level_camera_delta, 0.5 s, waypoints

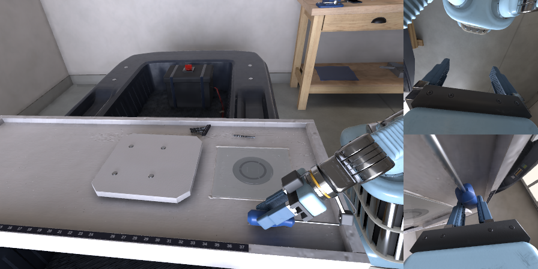R 105 478 349, -76 65 -3, -15 -21 -97, 30. L 798 337 517, 0 100 0, 99 0 -13, 94. Camera 1298, -4 59 81, 100 7 0

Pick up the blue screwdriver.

R531486685516550492471 L500500500500500500500
